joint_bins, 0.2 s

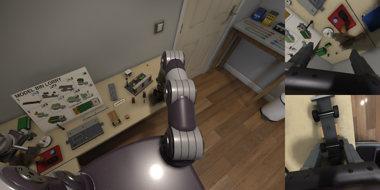R joints 21 69 12 82 -43 16 -78, 460 -389 27, 2 -21 -98, -99 -15 1, 53. L joints 39 2 34 120 16 5 -9, 333 402 271, 27 19 -94, -71 70 -6, 94. Torso joints 874. Base. Camera 8 -27 887, 51 -21 -84, -38 -93 0

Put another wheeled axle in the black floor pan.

128 129 128 127 128 128 128 116 128 128 128 128 128 128 128 255 128 128 128 128
